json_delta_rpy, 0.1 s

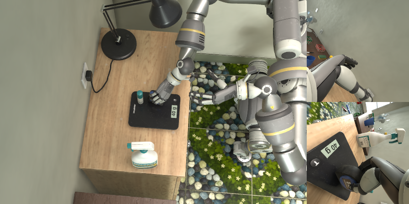R 694 180 880, 57 -12 -81, 20 98 0, 26, tips 13 18 105, 18 58 106, 3 57 105, -10 56 103, -23 53 91. L 541 307 1300, 84 -52 -19, -52 -85 1, 81, tips 13 10 103, 18 -89 104, 3 -89 105, -11 -90 102, -24 -88 86. Camera 634 876 2477, 4 -39 -92, -100 -9 -1

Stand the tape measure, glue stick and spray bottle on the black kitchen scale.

{"right": {"position": {"x": -0.1, "y": 0.4, "z": -0.4}, "grip": 0.15}}
